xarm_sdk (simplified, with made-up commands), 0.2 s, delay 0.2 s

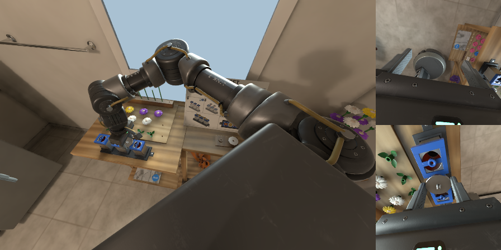R 515 41 109, 12 12 -99, -72 70 0, 53. L 481 440 202, 0 0 -100, 68 -74 0, 110. Base. Head -34 54. Camera 111 -40 647, 49 -33 -81, -56 -83 0
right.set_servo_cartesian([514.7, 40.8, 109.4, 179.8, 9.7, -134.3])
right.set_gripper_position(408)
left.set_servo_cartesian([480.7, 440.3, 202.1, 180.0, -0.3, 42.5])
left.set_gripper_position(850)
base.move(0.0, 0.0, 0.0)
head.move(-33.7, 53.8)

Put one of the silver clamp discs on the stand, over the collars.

right.set_servo_cartesian([514.9, 41.2, 106.2, 179.8, 9.7, -134.3])
right.set_gripper_position(297)
left.set_servo_cartesian([481.0, 440.4, 201.9, 180.0, -0.3, 42.5])
